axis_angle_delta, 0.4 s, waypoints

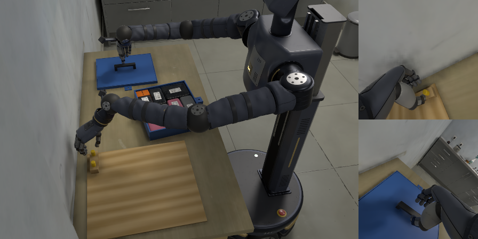R 626 -481 81, 0 0 -100, 8 -100 0, 35, tips 15 21 124, 21 72 125, 4 72 125, -12 73 122, -27 75 109. L 777 101 83, 0 0 -100, -99 -15 0, 30, tips 15 -24 124, 21 -69 125, 4 -69 126, -12 -70 122, -28 -72 110. Base. Camera 595 1012 1040, -13 -72 -69, -98 17 0

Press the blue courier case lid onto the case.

right position: -0.5 0.2 -0.5; gripper: 3.6; thumb: 0.0 0.0 0.0; index: 0.0 0.0 0.0; middle: 0.0 0.0 0.0; ring: 0.0 0.0 0.0; little: 0.0 0.0 0.0
left position: 0.0 0.0 0.0; rotation: 0.45 -0.66 0.61 0.1; gripper: 3.0; thumb: 0.0 0.0 0.0; index: 0.0 0.0 0.0; middle: 0.0 0.1 0.0; ring: 0.0 0.0 0.0; little: 0.0 0.0 0.0
base: 0.0 0.0 0.0
